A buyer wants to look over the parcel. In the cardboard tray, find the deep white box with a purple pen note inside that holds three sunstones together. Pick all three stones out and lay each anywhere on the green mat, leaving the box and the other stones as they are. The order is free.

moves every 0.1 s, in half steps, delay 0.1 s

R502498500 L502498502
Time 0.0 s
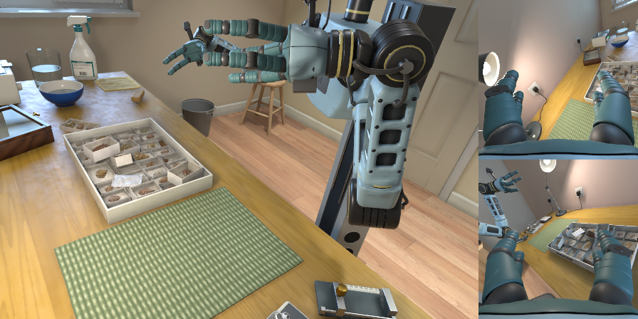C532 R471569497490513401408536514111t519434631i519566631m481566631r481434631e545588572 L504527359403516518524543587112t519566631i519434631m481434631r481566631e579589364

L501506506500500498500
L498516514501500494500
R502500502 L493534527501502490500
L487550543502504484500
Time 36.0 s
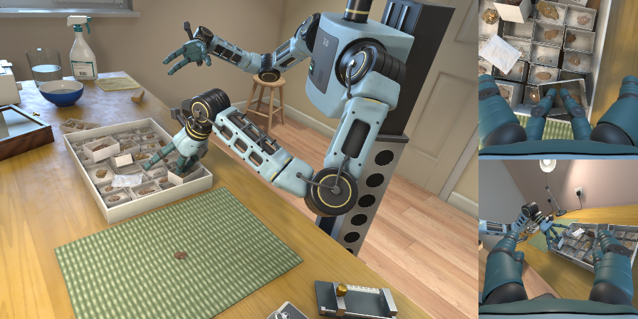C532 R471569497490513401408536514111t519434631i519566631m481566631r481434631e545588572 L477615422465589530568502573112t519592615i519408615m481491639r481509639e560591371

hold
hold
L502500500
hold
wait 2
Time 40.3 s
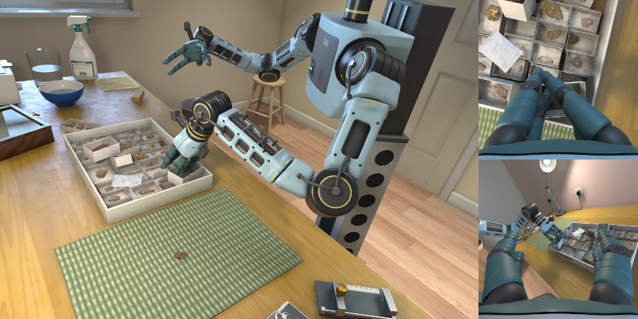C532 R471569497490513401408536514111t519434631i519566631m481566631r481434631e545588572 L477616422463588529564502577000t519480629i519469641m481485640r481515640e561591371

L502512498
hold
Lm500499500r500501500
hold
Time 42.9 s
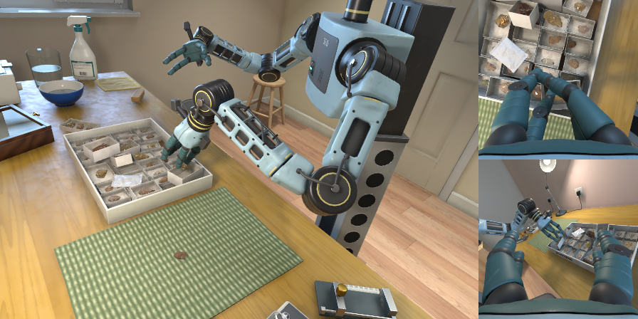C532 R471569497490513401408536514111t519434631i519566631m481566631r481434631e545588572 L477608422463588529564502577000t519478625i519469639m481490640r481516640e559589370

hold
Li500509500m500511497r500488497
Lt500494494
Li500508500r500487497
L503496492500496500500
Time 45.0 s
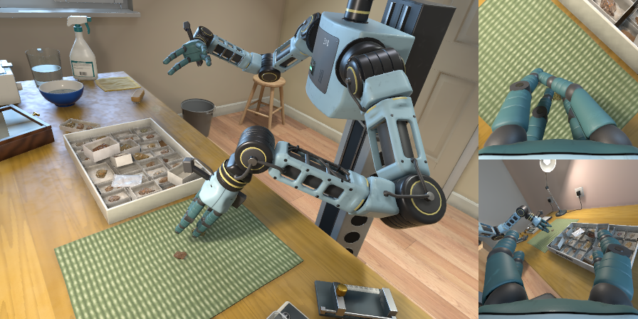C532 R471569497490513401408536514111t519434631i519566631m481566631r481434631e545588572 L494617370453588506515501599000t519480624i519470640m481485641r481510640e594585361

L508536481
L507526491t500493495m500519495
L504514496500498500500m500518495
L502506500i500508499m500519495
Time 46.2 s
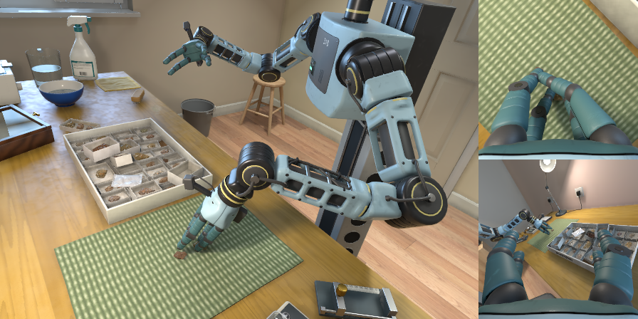C532 R471569497490513401408536514111t519434631i519566631m481566631r481434631e545588572 L495623366453588504513502599000t519479624i519469639m481488640r481512640e596586363

Lr500480494
Lm500523492r500479493
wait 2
Lm500523492r500478493
Lt500492495i500510500m500499500r500502500
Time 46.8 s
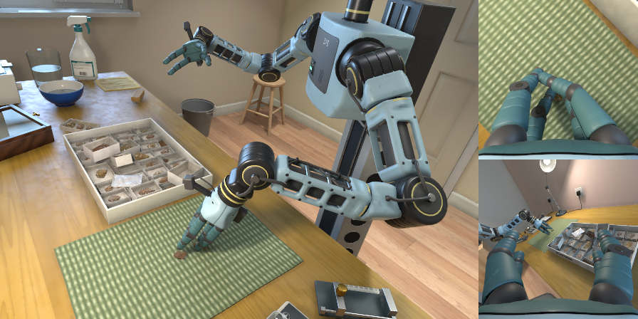C532 R471569497490513401408536514111t519434631i519566631m481566631r481434631e545588572 L495623366453588504513502599000t519479624i519470640m481488640r481513640e596586363

Lt500491495i500511500m500497500r500503500
Lt500489494i500512500
Li500513500m500497500r500503500
Lt500489493i500515500
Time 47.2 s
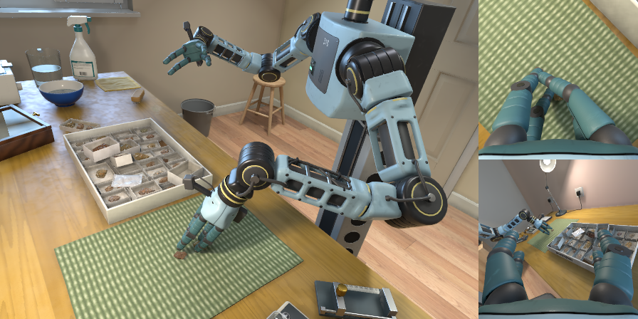C532 R471569497490513401408536514111t519434631i519566631m481566631r481434631e545588572 L495623366453588504513502599000t519478625i519468640m481486640r481516640e596586363

Lt500489493m500497500r500503500
Li500517499r500503500
Lt500489492m500497500
Lt500489492i500518499r500503500
Lt500488491m500497500
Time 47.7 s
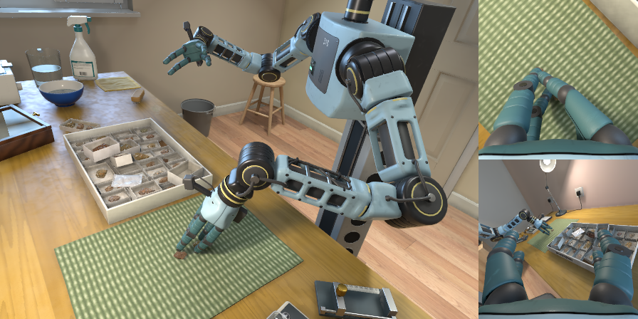C532 R471569497490513401408536514111t519434631i519566631m481566631r481434631e545588572 L495623366453588504513502599000t519477626i519467641m481482640r481520640e596586363

Lr500503500
Li500519499m500497500
Lr500503500
Lm500497500
Lr500503500
L502494502m500495500r500505500
L504482504m500495500r500505500
L504470504m500495500r500505500
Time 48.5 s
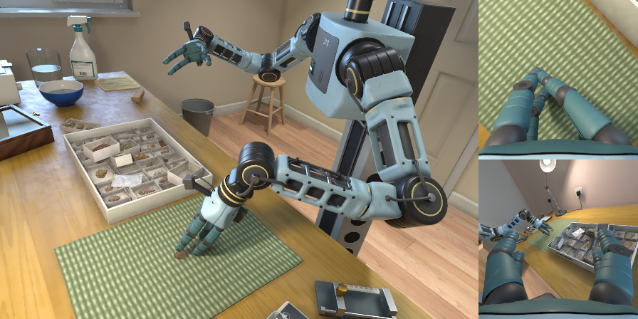C532 R471569497490513401408536514111t519434631i519566631m481566631r481434631e545588572 L495622367453588504513502599000t519476626i519466641m481476640r481526640e596586363

L504462504m500495500r500505500
L504464504m500495500r500505500
L504474504m500495500r500505500
Lm500495500r500505500
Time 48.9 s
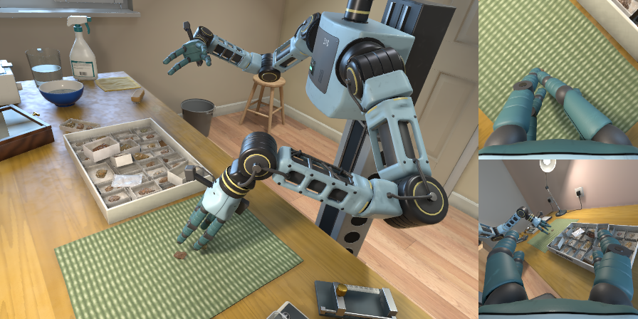C532 R471569497490513401408536514111t519434631i519566631m481566631r481434631e545588572 L495617367453588504513502599000t519476626i519466641m481471640r481531640e596585362

Lm500495500r500505500
Lm500495500r500505500
Lm500495500r500504500
Lm500495500
L499498506t500490493i500518500m500522500r500476500
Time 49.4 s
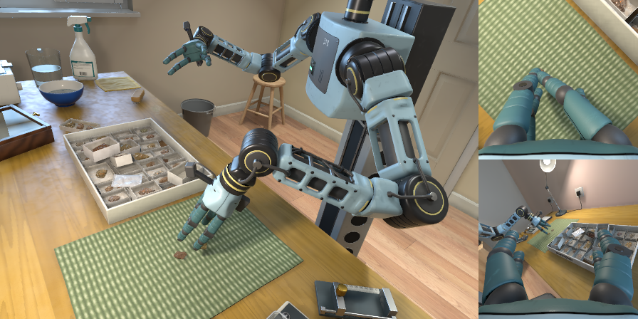C532 R471569497490513401408536514111t519434631i519566631m481566631r481434631e545588572 L495616367453588504513502599000t519476626i519466641m481465640r481537640e595585362

L498494518500504500500i500517499r500476500
L492488535500506498500t500491494m500521500
L487480559501512494500t500492494i500516498
L480474584501516492500t500492495i500516498m500507499r500493499
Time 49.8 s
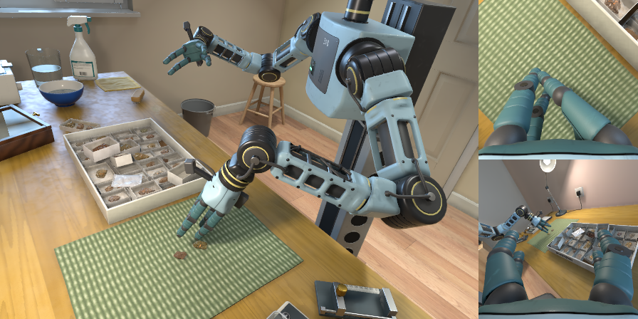C532 R471569497490513401408536514111t519434631i519566631m481566631r481434631e545588572 L494615371454589505514502599000t519477627i519466641m481484640r481516640e594585362

L476468608501520490500t500494495
L472464624501524488500t500494495i500518499
L471462632502528486500t500495495i500518499
L471466634500530482500t500494494i500516500
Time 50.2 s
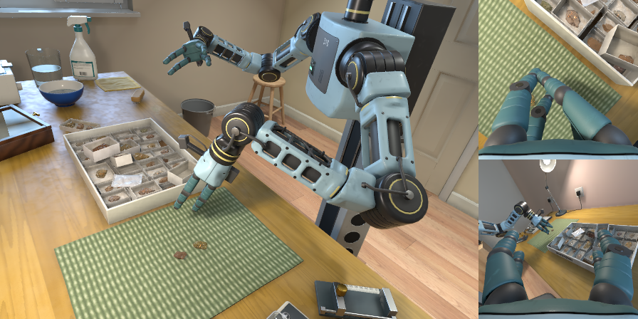C532 R471569497490513401408536514111t519434631i519566631m481566631r481434631e545588572 L490611387460591510525500597000t519476626i519466640m481489640r481511640e584584359

L471476630499534478500t500493493i500517499m500501500r500499500
L472484624497538475500i500514500
L473492616495540473500t500493492
L478498602495538475500i500514500e389494552
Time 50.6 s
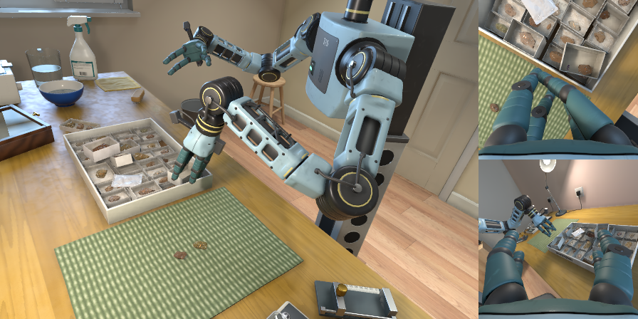C532 R471569497490513401408536514111t519434631i519566631m481566631r481434631e545588572 L486608407474595515542497591000t519478626i519467641m481489640r481511640e564585363

L483502583497534477500i500513500e409480538
L489506561498526484500e433472521
L493512545499516490500t500492493i500510499e456478513
L496516532e475488509
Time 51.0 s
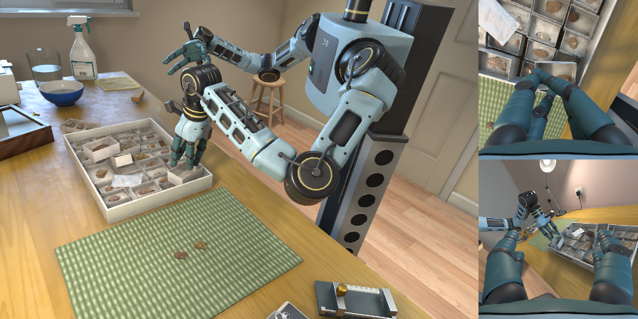C532 R471569497490513401408536514111t519434631i519566631m481566631r481434631e545588572 L483608420488598516557494582000t519479625i519468641m481490640r481510640e549583370

L498512520t500493494
Li500511499
L502502504
L502500500500500500500i500511498
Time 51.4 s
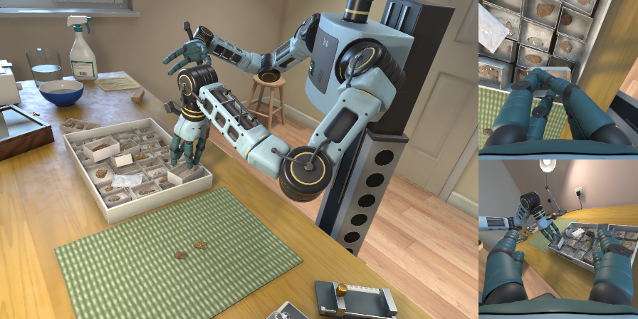C532 R471569497490513401408536514111t519434631i519566631m481566631r481434631e545588572 L482610424490598516558493581000t519479625i519469640m481490640r481510640e546581371

Lt500494495i500509499
Li500509499
Lt500504500i500491498
Lt500515503i500482497
Lt500518506i500478497
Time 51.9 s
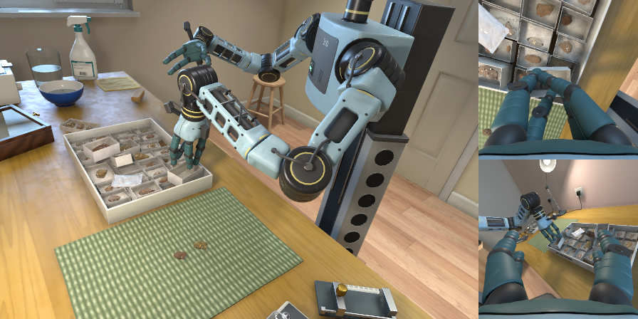C532 R471569497490513401408536514111t519434631i519566631m481566631r481434631e545588572 L483610424490598516558493581000t519480624i519466639m481490640r481510640e546582371

Lt500533514i500478496
Lt500533512i500479495
Lt500534509i500480494
Lt500535503i500481492
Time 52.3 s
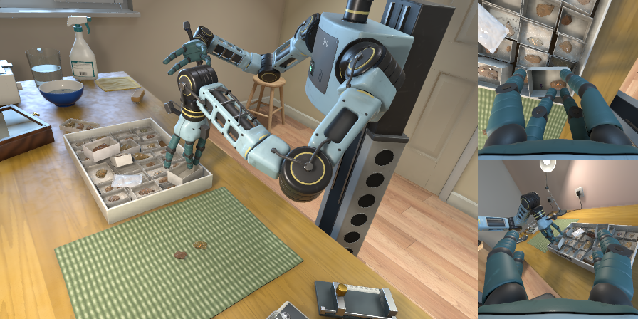C532 R471569497490513401408536514111t519434631i519566631m481566631r481434631e545588572 L483610424490598516558493581050t519510637i519444636m481490640r481510640e546582371

Lt500535498i500484492
Lt500530495
Lt500521494i500493495
Lt500521492i500493496
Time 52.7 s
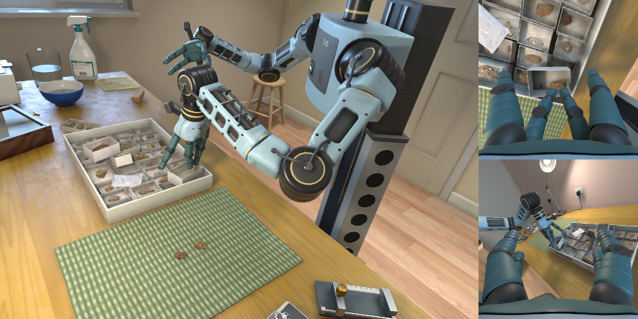C532 R471569497490513401408536514111t519434631i519566631m481566631r481434631e545588572 L483610424490598516558493581112t519554637i519423627m481490640r481510640e546582371

Lt500521490i500493495
Lt500520489i500491493
Lt500517489i500493494
Lt500516487i500494495
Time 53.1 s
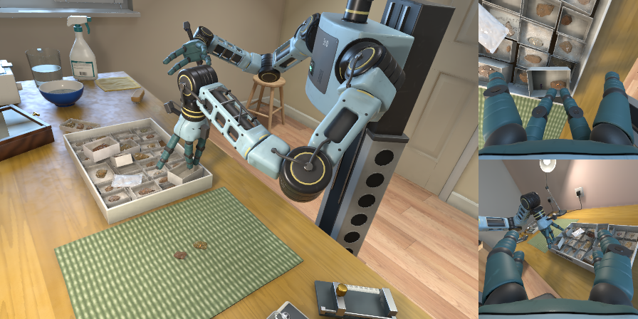C532 R471569497490513401408536514111t519434631i519566631m481566631r481434631e545588572 L483610424490598516558493581112t519576628i519417623m481490640r481510640e546582371

L502502500i500494495
L502514500t500507494i500495495
L502522500i500497497
L504526500
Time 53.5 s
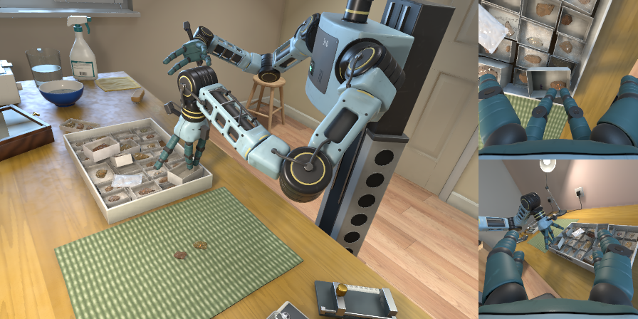C532 R471569497490513401408536514111t519434631i519566631m481566631r481434631e545588572 L483611424490598516558493581112t519591615i519409616m481490640r481510640e546582371

L504526500
L502522500
L502518500
L502512500
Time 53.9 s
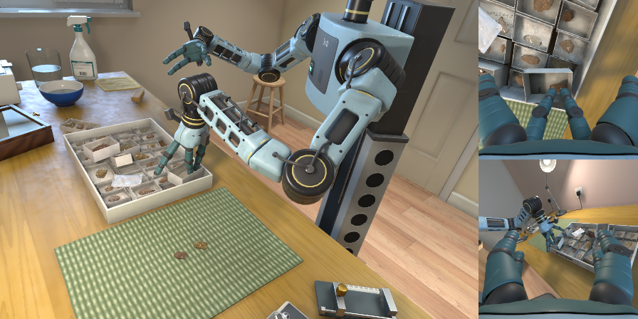C532 R471569497490513401408536514111t519434631i519566631m481566631r481434631e545588572 L483615424490598516558493581112t519592615i519408615m481490640r481510640e547583371

hold
hold
hold
L498500498500496500500
L495500493500492500500
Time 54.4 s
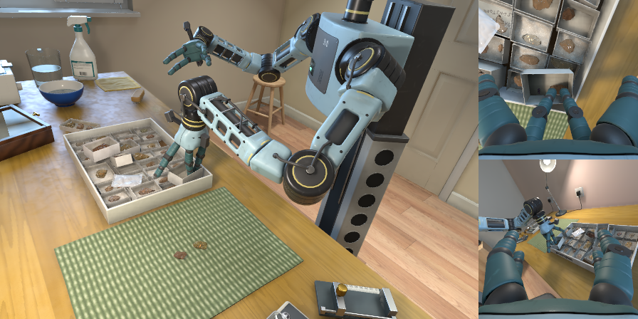C532 R471569497490513401408536514111t519434631i519566631m481566631r481434631e545588572 L483616424490598516558493581112t519592615i519408615m481490640r481510640e548583371

L491500491500484502500
L489500489500476502500
L491500489498466502500
L493500491498460502500
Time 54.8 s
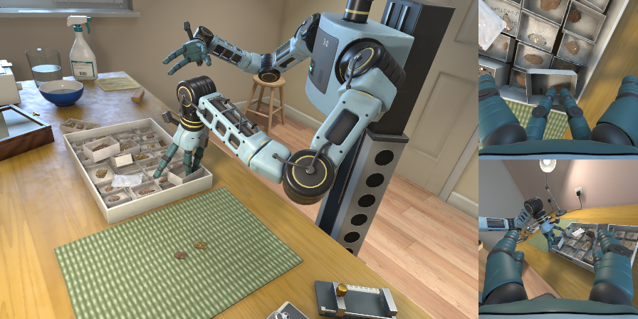C532 R471569497490513401408536514111t519434631i519566631m481566631r481434631e545588572 L481616423489598515552493585112t519592615i519408615m481490640r481510640e547583372

L493500491500456500500
L493500493500456500500
L493500491500456500500
L495500491500456502500
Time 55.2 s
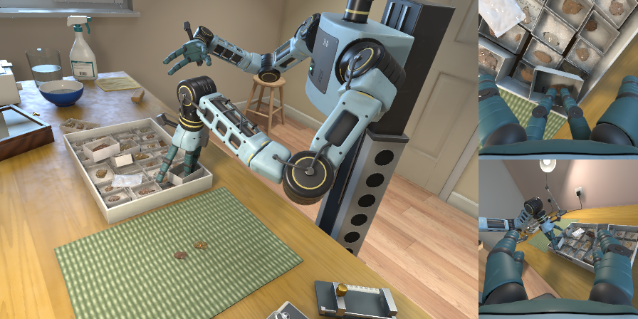C532 R471569497490513401408536514111t519434631i519566631m481566631r481434631e545588572 L480616421486598512535494594112t519592615i519408615m481490640r481510640e548584373

L495500493500454502500
L495500493500454502500
L494500495500454500500
L496500496500454500500
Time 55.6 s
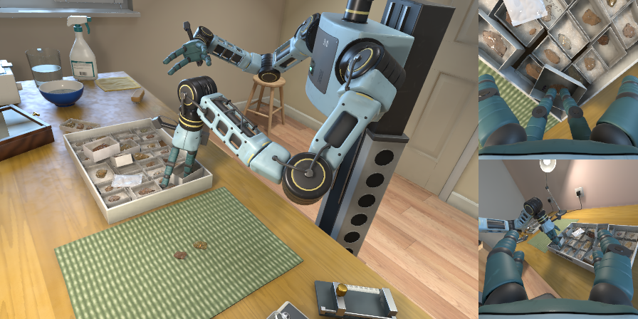C532 R471569497490513401408536514111t519434631i519566631m481566631r481434631e545588572 L479616420483598508508494599112t519592615i519408615m481490640r481510640e548586374

L496500496500454500500
L496500498500456500500
L496500498498456500500
L496502498498456500500
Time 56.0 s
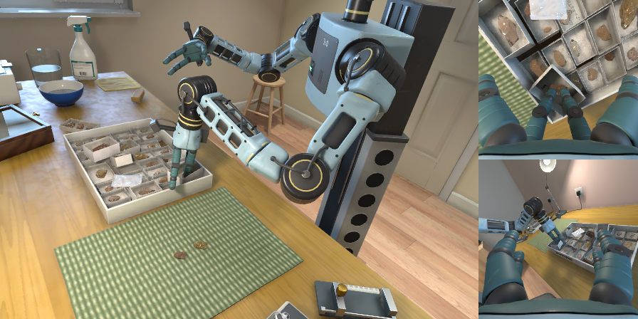C532 R471569497490513401408536514111t519434631i519566631m481566631r481434631e545588572 L478616419482598504483493598112t519592615i519408615m481490640r481510640e547588376

L498500498500454500500e492504513
L498500496500456502500
L500500498500468502500
hold
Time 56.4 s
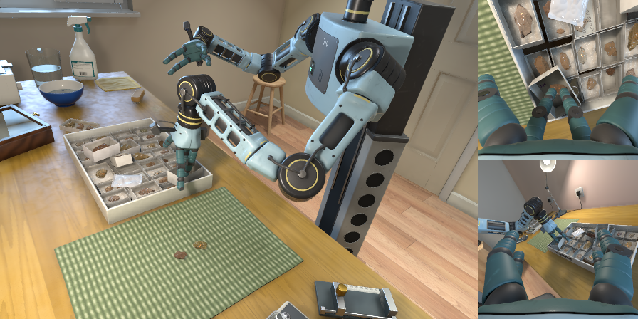C532 R471569497490513401408536514111t519434631i519566631m481566631r481434631e545588572 L477616419482598499459494591112t519592615i519408615m481490640r481510640e546589379

hold
hold
hold
L502492498500502500500
L502486498500506500500
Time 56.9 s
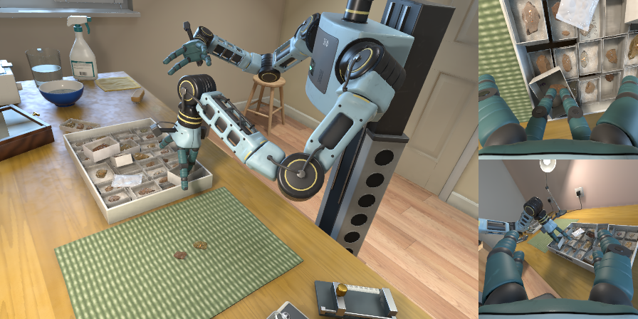C532 R471569497490513401408536514111t519434631i519566631m481566631r481434631e545588572 L477616419481598497452494588112t519592615i519408615m481490640r481510640e546589379

L502484500500516504500
L502488502499528506500
L504492504499538510500
L504494504501544510500
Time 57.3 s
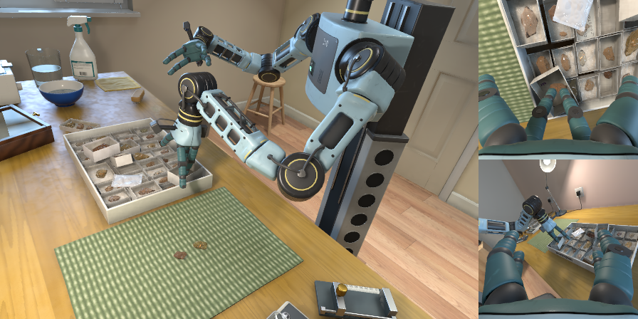C532 R471569497490513401408536514111t519434631i519566631m481566631r481434631e545588572 L477615419480598498459493591112t519592615i519408615m481490640r481510640e546588378

L504496502501546510500
L504496504501546510500
L504498502499546510500
L504496504499546510500
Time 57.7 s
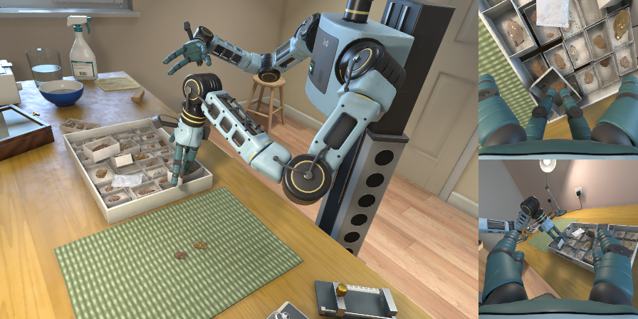C532 R471569497490513401408536514111t519434631i519566631m481566631r481434631e545588572 L477614419476597503479492597112t519592615i519408615m481490640r481510640e549587375

L504496502501546512500
L504496504501546512500
L506496503501546510500
L506496503501546510500
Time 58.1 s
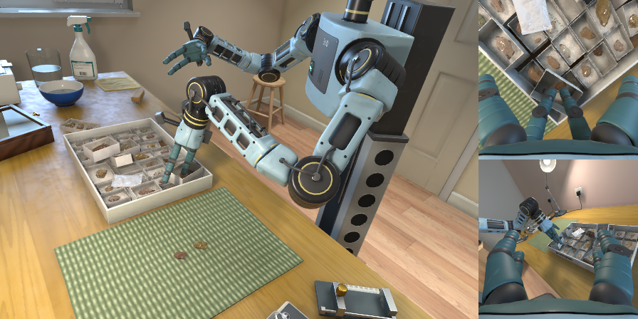C532 R471569497490513401408536514111t519434631i519566631m481566631r481434631e545588572 L477614420471595510508492599112t519592615i519408615m481490640r481510640e551586371

L506498503501546510500
L506498503501546510500
L506498503499546510500e512484479
L506496503499546510500
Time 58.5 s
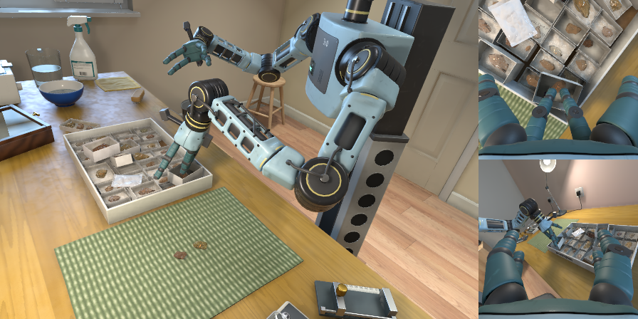C532 R471569497490513401408536514111t519434631i519566631m481566631r481434631e545588572 L478613421469593518533493594112t519592615i519408615m481490640r481510640e554585368

L508496503501546510500
L508496503501546510500
L508498503501546512500
L506498501501546512500
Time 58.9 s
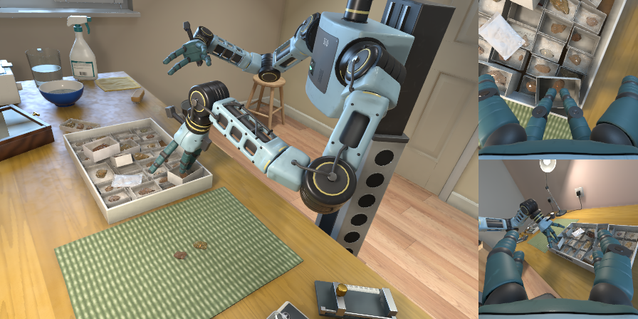C532 R471569497490513401408536514111t519434631i519566631m481566631r481434631e545588572 L479613422470592525556495583112t519592615i519408615m481490640r481510640e556582365

L506498501501542510500
L506498501501536508500
L504498500499524506500
L502498500500514504500
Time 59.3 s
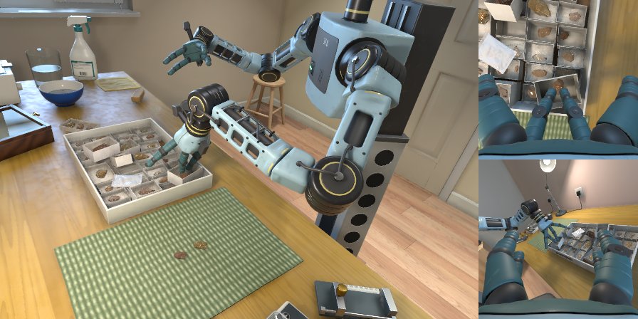C532 R471569497490513401408536514111t519434631i519566631m481566631r481434631e545588572 L479613422471590532572499569112t519592615i519408615m481490640r481510640e557581363

hold
L502498500500502500500
hold
hold
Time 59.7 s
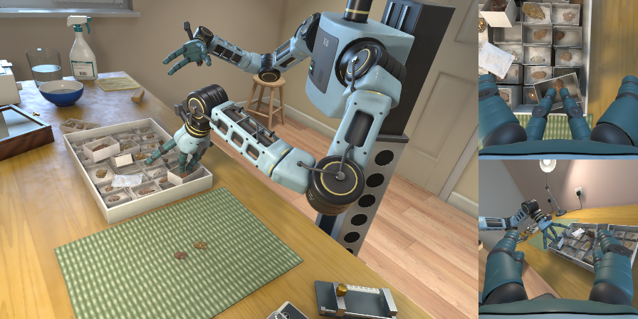C532 R471569497490513401408536514111t519434631i519566631m481566631r481434631e545588572 L480612422472590534578500563112t519592615i519408615m481490640r481510640e558580363

Lt500487510i500515512
Lt500458523i500552525
Lt500428524i500574524
Lt500407507i500564515
Lt500408482
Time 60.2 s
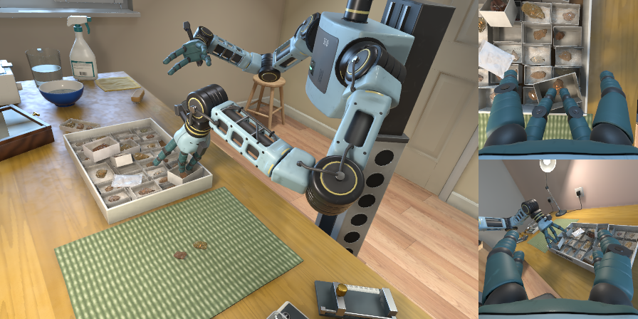C532 R471569497490513401408536514111t519434631i519566631m481566631r481434631e545588572 L480612422472590534578500563097t519557636i519444637m481490640r481510640e557580363

hold
Li500511499
Lt500482488i500511499
Lt500486489i500513500
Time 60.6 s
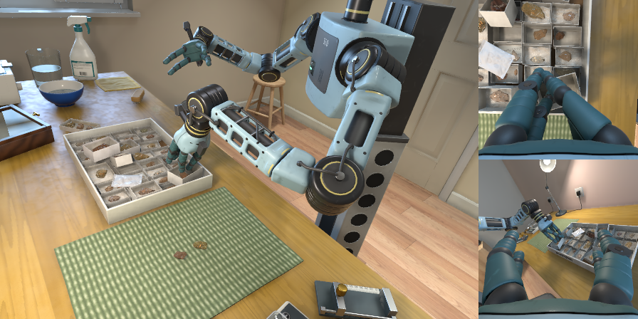C532 R471569497490513401408536514111t519434631i519566631m481566631r481434631e545588572 L480612422472590534578500563000t519480629i519470641m481490640r481510640e557580363

L502500500t500488490i500513500
L500504504498504500500
L499508508496508498500t500487488i500512500
L497512510496512498500t500486487i500510500
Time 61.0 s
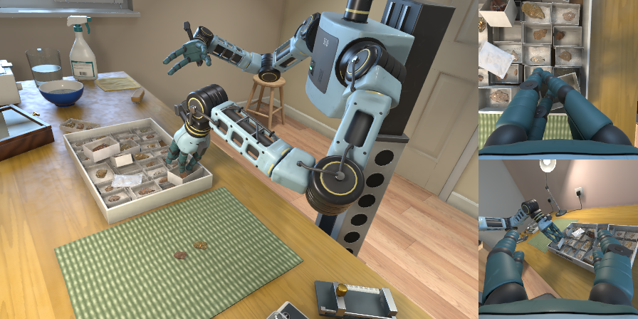C532 R471569497490513401408536514111t519434631i519566631m481566631r481434631e545588572 L480613422473590534578500563000t519481629i519470641m481490640r481510640e557581363

L497512512496514496500t500486487
L497510508496510498500t500486486i500514499
L500504504t500488488i500515499
Lt500488488i500509500
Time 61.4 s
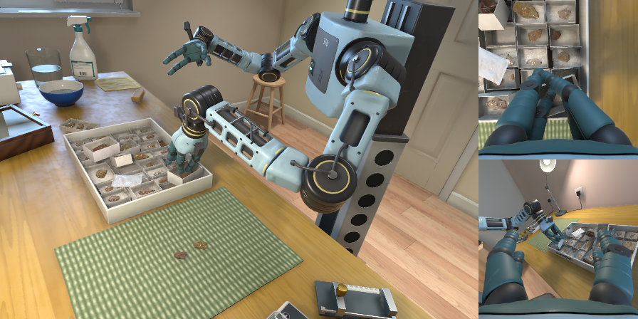C532 R471569497490513401408536514111t519434631i519566631m481566631r481434631e545588572 L479615424477591534582500557000t519481628i519470641m481490640r481510640e555581365

Lt500488488i500511500
Li500514499
Li500515499
Lt500486489m500498500r500502500
Lt500485489i500514499
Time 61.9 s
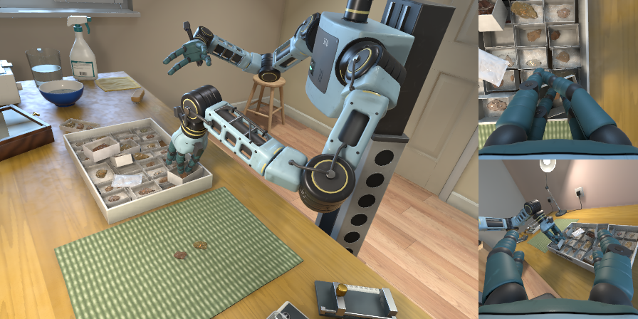C532 R471569497490513401408536514111t519434631i519566631m481566631r481434631e545588572 L479615424477591533582500557000t519482626i519471641m481490640r481510640e554581365

Lt500484489i500514499
Lt500484489i500515499m500498500r500502500
Lt500484489i500516499
Li500517499m500498500r500502500
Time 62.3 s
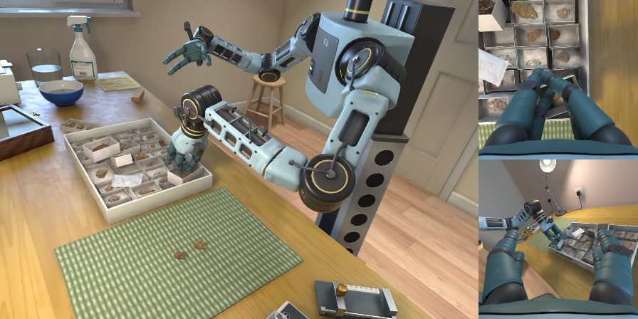C532 R471569497490513401408536514111t519434631i519566631m481566631r481434631e545588572 L479615424477591533582500557000t519480627i519469641m481488640r481512640e554581365

Lt500485489i500518499m500498500
Lt500485489i500520499m500498500r500502500
Lm500497500r500502500
Lt500485489m500496501r500502500
Lt500484489m500496501r500503500
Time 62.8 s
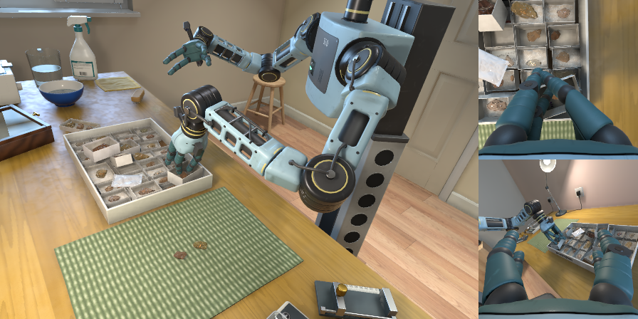C532 R471569497490513401408536514111t519434631i519566631m481566631r481434631e545588572 L479615424477591533582500557000t519479628i519469641m481485640r481514640e554581365

Lm500496501r500504500
Lm500498500r500504501
Lm500498500r500504501
Lr500504501
Lm500499500r500501500
